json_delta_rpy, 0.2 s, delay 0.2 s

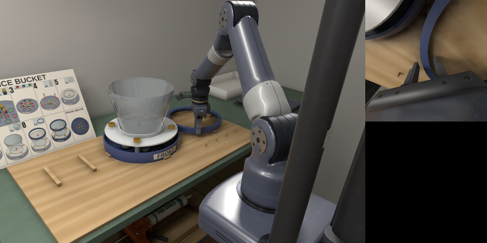R 514 -211 44, -1 0 -100, 79 -61 -1, 38. Base. Camera -206 607 583, 64 -64 -42, -69 -72 4

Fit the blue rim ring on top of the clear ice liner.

{"arm": {"grip": 0.00}}
